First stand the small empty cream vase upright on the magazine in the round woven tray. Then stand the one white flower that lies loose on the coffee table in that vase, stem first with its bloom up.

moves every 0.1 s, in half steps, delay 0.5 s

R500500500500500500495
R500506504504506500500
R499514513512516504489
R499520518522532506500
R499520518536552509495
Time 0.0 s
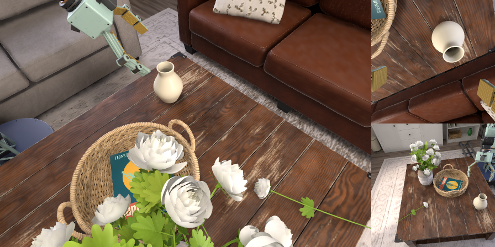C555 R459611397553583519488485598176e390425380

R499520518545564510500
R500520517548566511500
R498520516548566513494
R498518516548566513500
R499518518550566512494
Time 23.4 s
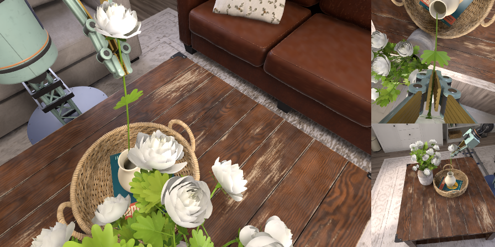C555 R463567328534573440572521566002e412390390

R493586492
R490586491
R490586491
R490586491
R491586493
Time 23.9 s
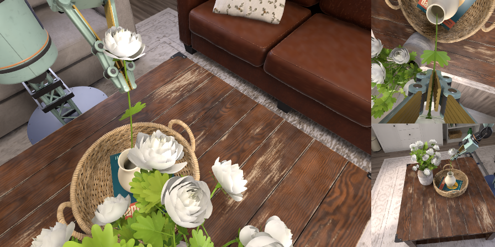C555 R462581327533573440572521566002e423402383

R491580493
R491570493
R493554494
R496538495
R497526497
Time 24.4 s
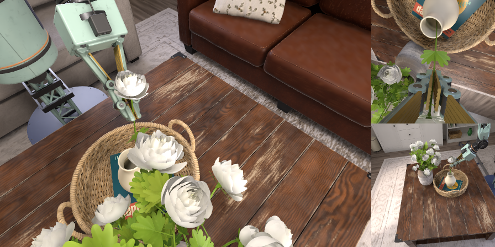C555 R460604325534573440572521566002e438425371

R497520497
R497512499
hold
hold
R500500500500500500500
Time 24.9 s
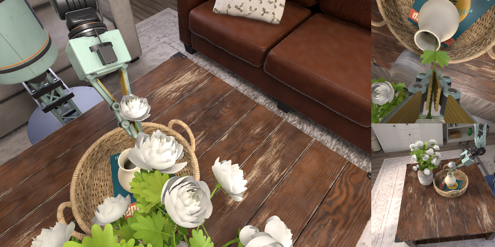C555 R458618323534572440572521566002e444440365

hold
hold
hold
R500500500
hold
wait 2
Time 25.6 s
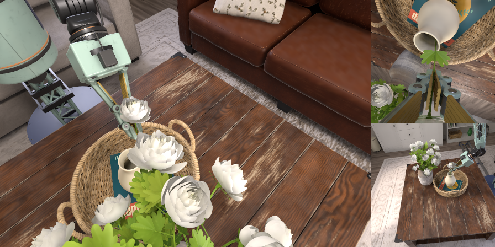C555 R458619323534572440572521566002e445441365

R500500500500500500540
R500500500500500500540
R500500500500500500540
R500500500500500500540
R500500500500500500537
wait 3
R500500500500500500505
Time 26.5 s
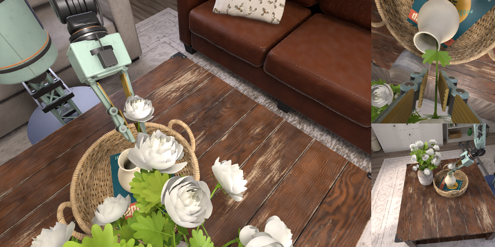C555 R458619323534572440572521566030e445441365

R496494506
R489486515501500502510
R482466529
R475448545501500502512
R470436553
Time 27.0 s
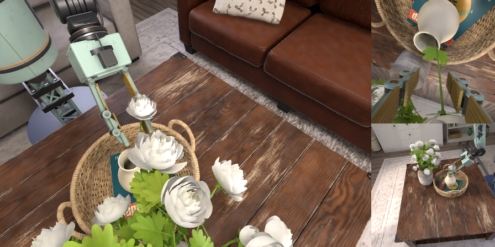C555 R458619323534572440572521566065e445441365

R468434554500502500506
R475446545
R482460531
R492480516
hold
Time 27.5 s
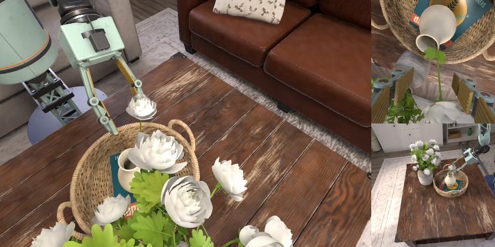C555 R452608332534573440571521567086e443430373

hold
hold
R501498502
R504492509
R506482521
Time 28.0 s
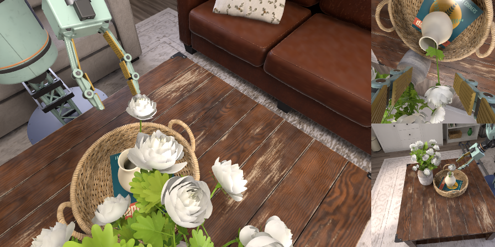C555 R448599340534573440572521566090e440422380

R512468536
R518458551
R521448563
R522444566
R521448563
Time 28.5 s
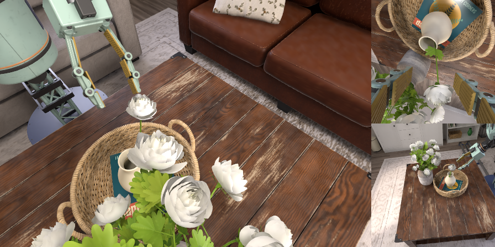C555 R449598341534573440572521566090e440421382

R518456555
R514468540
R508478525
R504490511
hold
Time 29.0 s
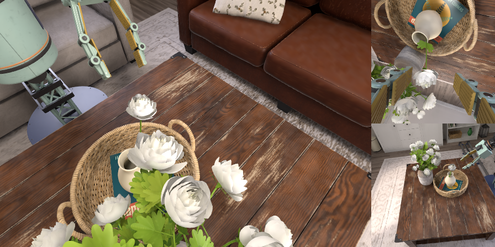C555 R454584357534572440572521566090e435405405

hold
hold
hold
hold
hold
